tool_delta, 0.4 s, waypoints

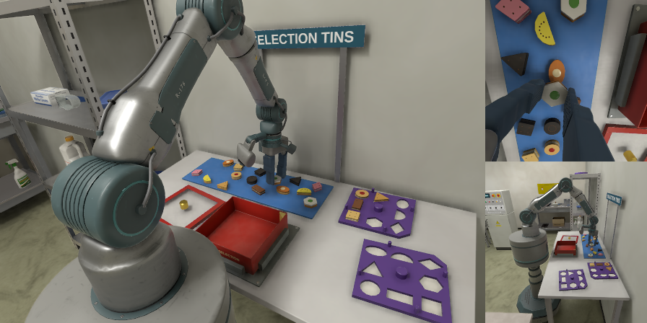R 38 554 864, -7 100 -5, -75 -9 -66, 38. Base. Camera 611, -5 48 88, 99 11 0

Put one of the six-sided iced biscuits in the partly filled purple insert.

R602482499501500508497 B500500500
